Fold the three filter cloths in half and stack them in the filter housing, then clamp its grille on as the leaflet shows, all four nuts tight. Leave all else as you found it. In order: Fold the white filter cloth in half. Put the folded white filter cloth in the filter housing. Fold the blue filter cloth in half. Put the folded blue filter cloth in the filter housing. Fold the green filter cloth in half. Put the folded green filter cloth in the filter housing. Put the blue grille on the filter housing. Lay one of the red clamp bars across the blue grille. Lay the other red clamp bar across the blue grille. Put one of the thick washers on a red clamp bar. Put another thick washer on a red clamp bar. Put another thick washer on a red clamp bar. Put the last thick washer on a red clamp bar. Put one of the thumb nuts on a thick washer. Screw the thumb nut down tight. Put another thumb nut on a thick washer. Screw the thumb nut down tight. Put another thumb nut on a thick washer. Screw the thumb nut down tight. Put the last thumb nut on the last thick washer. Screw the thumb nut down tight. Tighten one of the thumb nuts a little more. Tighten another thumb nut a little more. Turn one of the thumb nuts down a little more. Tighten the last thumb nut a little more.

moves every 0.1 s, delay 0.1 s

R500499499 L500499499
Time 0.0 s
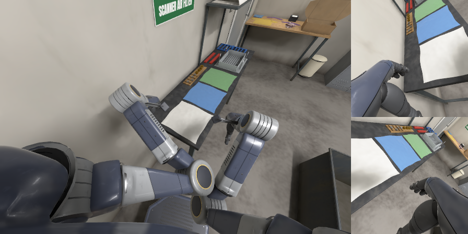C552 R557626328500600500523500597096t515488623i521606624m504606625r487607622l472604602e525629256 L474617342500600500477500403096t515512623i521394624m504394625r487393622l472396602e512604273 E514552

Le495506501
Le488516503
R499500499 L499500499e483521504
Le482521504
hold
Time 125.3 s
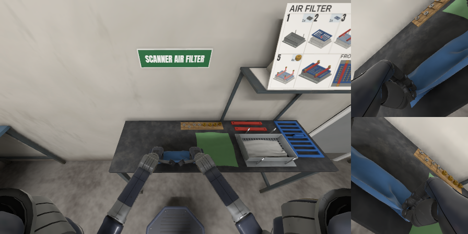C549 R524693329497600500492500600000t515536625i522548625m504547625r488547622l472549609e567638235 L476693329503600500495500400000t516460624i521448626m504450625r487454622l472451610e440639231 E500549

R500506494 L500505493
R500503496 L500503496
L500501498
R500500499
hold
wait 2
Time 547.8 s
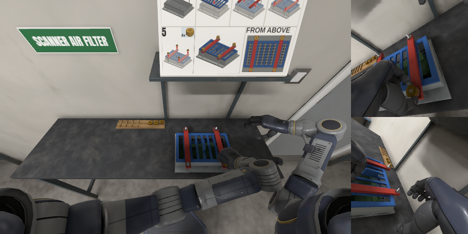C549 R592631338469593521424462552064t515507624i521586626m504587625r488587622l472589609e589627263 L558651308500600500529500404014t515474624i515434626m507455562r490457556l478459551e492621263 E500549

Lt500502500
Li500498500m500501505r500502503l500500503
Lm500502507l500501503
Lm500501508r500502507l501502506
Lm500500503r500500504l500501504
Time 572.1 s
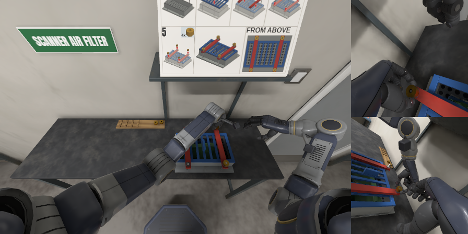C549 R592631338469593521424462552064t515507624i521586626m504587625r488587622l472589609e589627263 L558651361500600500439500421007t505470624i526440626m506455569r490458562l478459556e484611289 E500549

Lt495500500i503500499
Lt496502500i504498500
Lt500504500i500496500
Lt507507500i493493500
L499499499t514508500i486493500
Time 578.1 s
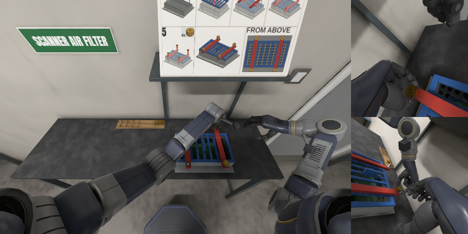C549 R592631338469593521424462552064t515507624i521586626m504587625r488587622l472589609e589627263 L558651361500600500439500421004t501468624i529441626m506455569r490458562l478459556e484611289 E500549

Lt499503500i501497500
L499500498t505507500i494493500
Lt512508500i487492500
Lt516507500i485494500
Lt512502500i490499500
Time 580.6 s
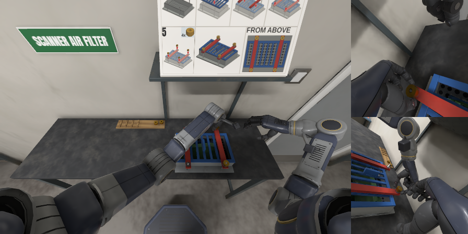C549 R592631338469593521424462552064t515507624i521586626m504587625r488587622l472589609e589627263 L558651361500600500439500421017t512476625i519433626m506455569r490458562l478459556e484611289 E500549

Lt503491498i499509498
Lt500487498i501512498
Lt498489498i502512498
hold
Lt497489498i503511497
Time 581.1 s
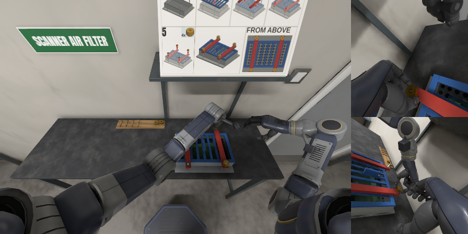C549 R592631338469593521424462552064t515507624i521586626m504587625r488587622l472589609e589627263 L558651361500600500439500421012t516473624i515436626m507455569r490458562l478459556e484611289 E500549

Lt496489498i504512497
Lt495488497i505512496
Lt495487497i505513496
Lt496486498i504514496
Lt498485498
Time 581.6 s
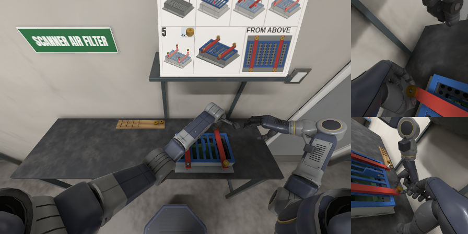C549 R592631338469593521424462552064t515507624i521586626m504587625r488587622l472589609e589627263 L558651361500600500439500421010t508471624i524438626m506455569r490458562l478459556e484611289 E500549

Li500513497
Lt496497500i502503500
Lt495500500i504500500
Lt495502500i503499499
Lt500504500i500496499
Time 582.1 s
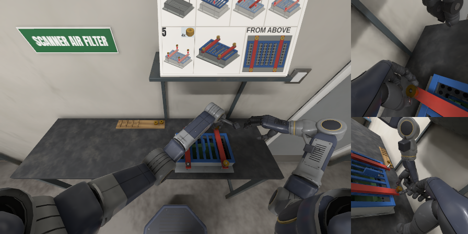C549 R592631338469593521424462552064t515507624i521586626m504587625r488587622l472589609e589627263 L558651361500600500439500421005t499468624i531441626m506455569r490458562l478459556e484611289 E500549

Lt507507500i493493500
L499499499t514508500i487492500
Lt516506500i486495500
Lt511501500i491500500
Lt505494499i497507499
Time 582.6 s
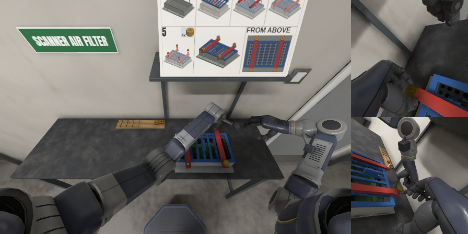C549 R592631338469593521424462552064t515507624i521586626m504587625r488587622l472589609e589627263 L558651361500600500439500421018t516477624i516432625m507455569r490458562l478459556e484611289 E500549

Lt501488498i500512498
Lt500488498i501512498
Lt498489498i502511498
Lt497489497
Lt496489498i504511497
Lt495488497i504512496
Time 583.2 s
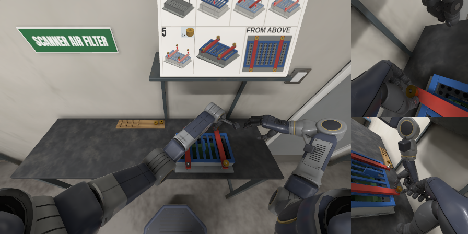C549 R592631338469593521424462552064t515507624i521586626m504587625r488587622l472589609e589627263 L558651361500600500439500421012t515473624i516437626m507455569r490458562l478459556e484611289 E500549

Lt495487497i505512496
Lt495486498i504513497
Lt497485498i503513497
Lt499485498i501514497
hold
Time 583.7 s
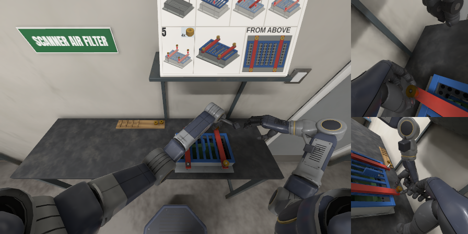C549 R592631338469593521424462552064t515507624i521586626m504587625r488587622l472589609e589627263 L558651361500600500439500421007t505469624i526440626m506455569r490458562l478459556e484611289 E500549

Lt496499500i504502499
Lt495502500i504499499
Lt497503500i502497499
Lt504506500i496494500
Lt511508500i489492500
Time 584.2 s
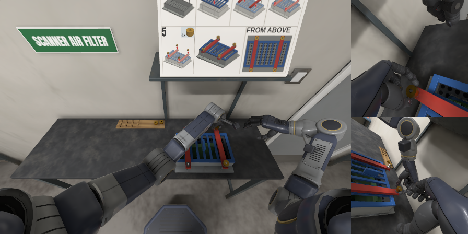C549 R592631338469593521424462552064t515507624i521586626m504587625r488587622l472589609e589627263 L558651361500600500439500421006t499469624i531440625m506455569r490458562l478459556e484611289 E500549

Lt516507500i485494500
Lt513503500i489498500
Lt507497499i495504500
Lt503490498i500510498
Lt501487498i501513498
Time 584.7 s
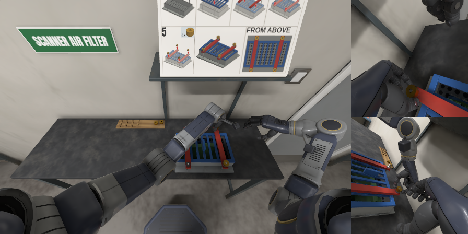C549 R592631338469593521424462552064t515507624i521586626m504587625r488587622l472589609e589627263 L558651361500600500439500421016t516476624i515434625m507455569r490458562l478459556e484611289 E500549

Lt498489498
Li502511497
Lt497489498i503511497
Lt496488497i504512496
Lt495487497i505512496
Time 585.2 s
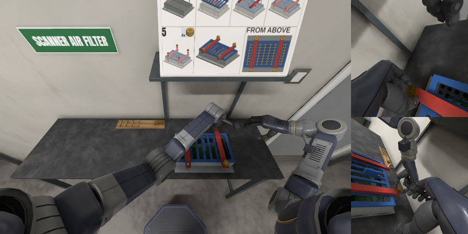C549 R592631338469593521424462552064t515507624i521586626m504587625r488587622l472589609e589627263 L558651361500600500439500421012t515473624i516437626m507455569r490458562l478459556e484611289 E500549

Lt495486498i505513497
Lt496485498i504513497
Lt498485498i502514497
Lt500486498
Lt497497500i503503499
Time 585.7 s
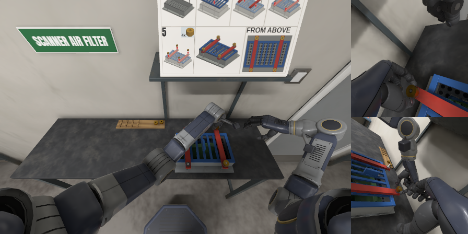C549 R592631338469593521424462552064t515507624i521586626m504587625r488587622l472589609e589627263 L558651361500600500439500421005t504468624i528441626m506455569r490458562l478459556e484611289 E500549

Lt496501500i504500499
Lt496502500i503498500
Lt501505500i499495500
Lt508508500i491492500
Lt515508500i486493500
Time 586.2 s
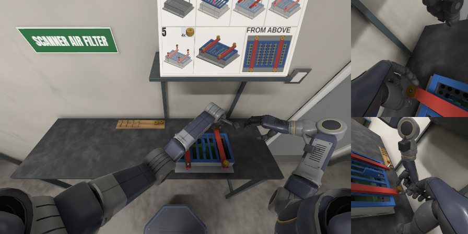C549 R592631338469593521424462552064t515507624i521586626m504587625r488587622l472589609e589627263 L558651361500600500439500421009t500471625i530438626m506455569r490458562l478459556e484611289 E500549

Lt515505500i486496500
Lt510499499i493502499
Lt504492499i498508499
Lt501488498i501512498
Lt498489498i502512498
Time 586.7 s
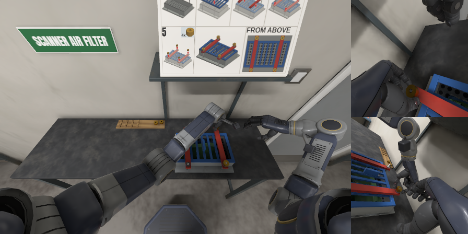C549 R592631338469593521424462552064t515507624i521586626m504587625r488587622l472589609e589627263 L558651361500600500439500421014t517474624i516435625m507455569r490458562l478459556e484611289 E500549

hold
Lt497489498i502511497
Lt496488497i503511496
Lt495488497i504512496
Lt495487497i505512496
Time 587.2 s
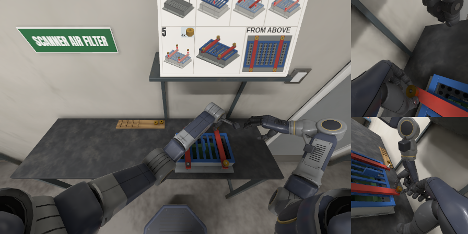C549 R592631338469593521424462552064t515507624i521586626m504587625r488587622l472589609e589627263 L558651361500600500439500421012t514473624i518437626m507455569r490458562l478459556e484611289 E500549

Lt495486498i504513497
Lt497485498i503514497
hold
Lt496496500i503504500
Lt496499500i504501499
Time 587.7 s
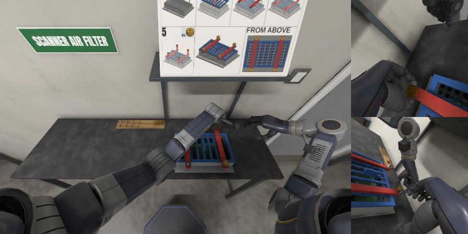C549 R592631338469593521424462552064t515507624i521586626m504587625r488587622l472589609e589627263 L558651361500600500439500421005t503468624i528441626m506455569r490458562l478459556e484611289 E500549

Lt495501500i504499499
Lt499503500i501497499
Lt505507500i494493500
Lt513508500i488492500
Lt516507500i485494500
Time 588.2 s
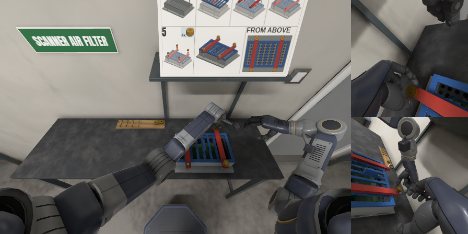C549 R592631338469593521424462552064t515507624i521586626m504587625r488587622l472589609e589627263 L558651361500600500439500421011t503472624i527436625m506455569r490458562l478459556e484611289 E500549

Lt512502499i490499500
Lt506495499i496506499
Lt502489498i500511498
Lt500488498i501513498
Lt498489498
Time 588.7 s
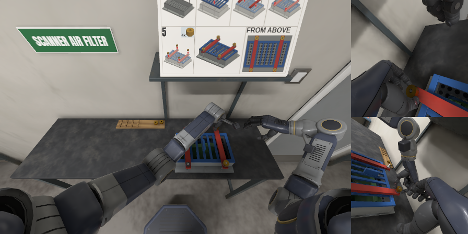C549 R592631338469593521424462552064t515507624i521586626m504587625r488587622l472589609e589627263 L558651361500600500439500421012t517473624i515436625m507455569r490458562l478459556e484611289 E500549

Lt497490498i502511497
Lt497489498i504511497
L498500499t496488498i505511497
Lt495487498i505512497
Lt495486498i504513497
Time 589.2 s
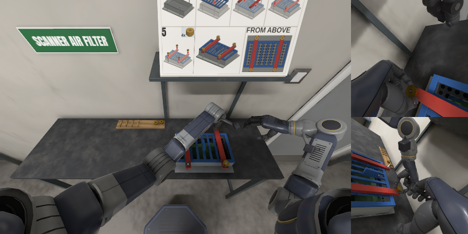C549 R592631338469593521424462552064t515507624i521586626m504587625r488587622l472589609e589627263 L558651361500600500439500421011t512473625i520437626m506455569r490458562l478459556e484611289 E500549

Lt496485498i503514497
Li501514496
Lt501486498i499513496
Lt497498499i503502499
Lt495501499i504499499
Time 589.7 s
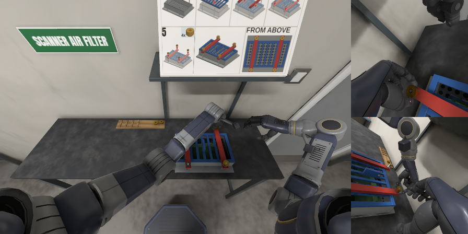C549 R592631338469593521424462552064t515507624i521586626m504587625r488587622l472589609e589627263 L558651361500600500439500421004t503468624i528441626m506455569r490458562l478459556e484611289 E500549

Lt496503500
Lt502506500i498495500
Lt510508500i490493500
Lt516507500i485493500
Lt514504500i487497500
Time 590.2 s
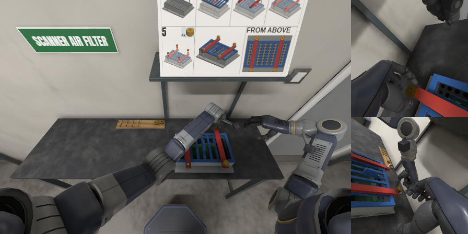C549 R592631338469593521424462552064t515507624i521586626m504587625r488587622l472589609e589627263 L558651361500600500439500421014t506474624i524435625m506455569r490458562l478459556e484611289 E500549

Lt508498500i493502500
Lt503492499i499509499
Lt501488498i502513498
Lt498489498i502512498
Li502511497
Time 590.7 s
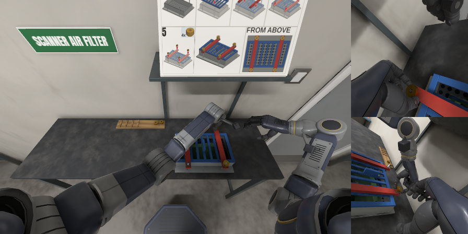C549 R592631338469593521424462552064t515507624i521586626m504587625r488587622l472589609e589627263 L558651361500600500439500421012t516473624i516436626m507455569r490458562l478459556e484611289 E500549

Lt497489498i503511497
Lt496489497i504512496
Lt495488497i504512496
Lt495487497i504513496
Lt496486498i504513497
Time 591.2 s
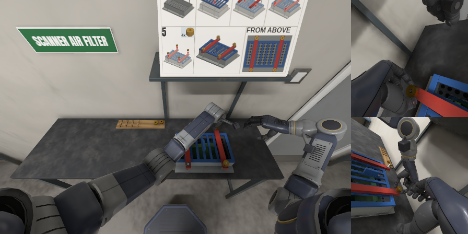C549 R592631338469593521424462552064t515507624i521586626m504587625r488587622l472589609e589627263 L558651361500600500439500421011t511472624i520437626m506455569r490458562l478459556e484611289 E500549

Lt498485499i503514497
Li500514496
Lt496497500i502503499
Lt495501499i503500499
Li504499500
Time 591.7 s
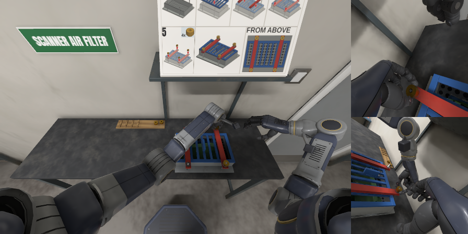C549 R592631338469593521424462552064t515507624i521586626m504587625r488587622l472589609e589627263 L558651361500600500439500421004t501468624i530441626m506455569r490458562l478459556e484611289 E500549

Lt500504500i500497500
Lt507508500i493493500
Lt514508500i486493500
Lt516506500i486495500
Lt511501500i491500500
